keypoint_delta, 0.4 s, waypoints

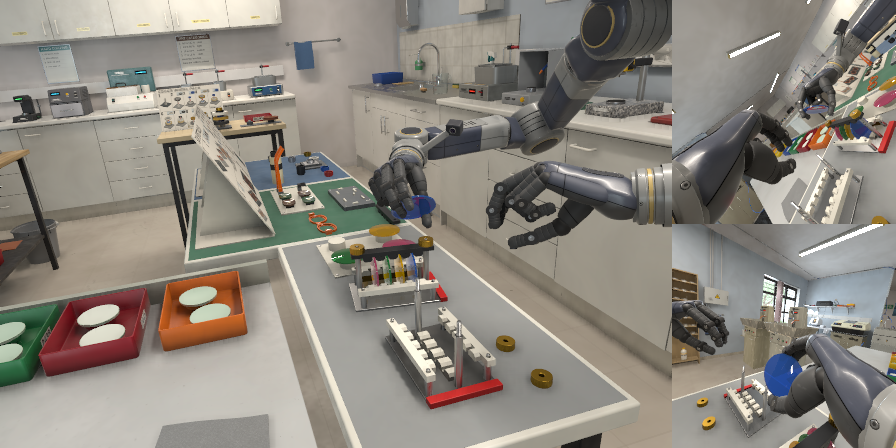R 103 245 676, 13 62 -77, -59 -58 -56, 50, tips 15 13 124, 24 82 126, 6 74 125, -10 43 56, -22 41 51. L 199 226 538, -68 70 24, 55 69 -47, 18, tips 15 -30 125, 24 -63 125, 6 -63 125, -10 -40 66, -22 -39 60. Base. Camera 1274, -3 35 94, 100 8 0

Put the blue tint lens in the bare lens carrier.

R516514450510463472541466493t501510499i499494500m500495499r500499500l500500500 L522496541468476476479471495t500500499i500500500m500500500r500500500l500500500 B500500500
